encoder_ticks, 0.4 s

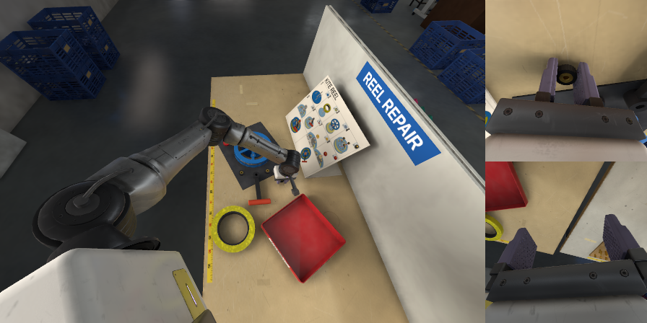R joints 104 72 -94 125 99 -95 53, 400 -340 361, 0 0 -100, 0 -100 0, 94. L joints 66 32 -99 81 72 -66 111, 541 186 16, 0 0 -100, -84 54 0, 25. Torso joints 409. Head 52 60. Camera 200 53 741, 30 39 -87, 79 -61 0
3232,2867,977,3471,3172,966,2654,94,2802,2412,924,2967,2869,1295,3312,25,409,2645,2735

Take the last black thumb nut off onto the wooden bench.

3232,2867,977,3471,3172,966,2654,94,2802,2412,924,2967,2869,1295,3313,37,409,2643,2735
